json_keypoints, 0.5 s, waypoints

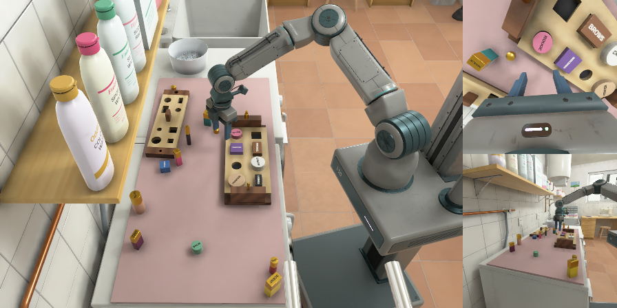R 496 -331 89, 2 1 -100, -42 91 0, 54. Base. Camera 692 601 1038, -16 -65 -75, -97 25 -1
{"arm": {"points": [493.5, -331.8, 209.1, 512.0, -363.9, 89.2, 480.8, -297.1, 89.1]}, "base": [0.0, 0.0, 0.000]}

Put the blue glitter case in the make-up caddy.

{"arm": {"points": [671.8, -280.3, 199.4, 689.5, -318.4, 81.1, 691.9, -244.7, 80.7]}}
